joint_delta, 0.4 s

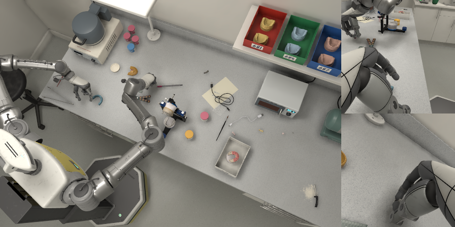R joints 75 25 -87 85 40 -67 89, 735 26 34, 0 -1 -100, 100 2 0, 0, tips 18 42 122, 19 62 124, 7 48 70, -11 44 63. L joints 71 87 -93 119 147 -41 -36, 420 266 90, -52 -35 -78, -57 82 0, 36, tips 13 -15 134, 16 -87 136, 7 -47 80, -11 -43 71. Torso joints 751. Base. Camera 382 -651 1599, 17 28 -95, 62 -78 -12

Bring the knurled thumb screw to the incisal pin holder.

R504501503502506497497500t500506497i501494497m500501498r500501497 L500500500500500500500501t500500500i500499499m500500500r500500500 B500500500
